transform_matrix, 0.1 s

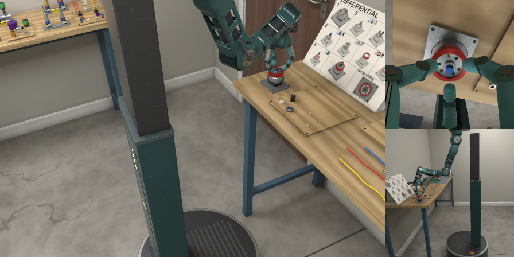R 453 224 81, 0 -1 -100, -17 -99 1, 38, tips 0 -27 152, 24 14 153, -24 14 153. Base. Camera -255 -895 830, 23 75 -63, 94 -35 -6
matrix: 0.986 -0.169 -0.001 0.453 -0.169 -0.986 -0.008 0.224 0.000 0.008 -1.000 0.081; gripper: 0.038; thumb: 0.000 -0.027 0.152; index: 0.024 0.014 0.153; middle: -0.024 0.014 0.153
base: 0.000 0.000 0.000

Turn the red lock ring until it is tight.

matrix: 0.932 0.363 -0.006 0.454 0.363 -0.932 -0.007 0.224 -0.008 0.004 -1.000 0.073; middle: -0.024 0.014 0.152
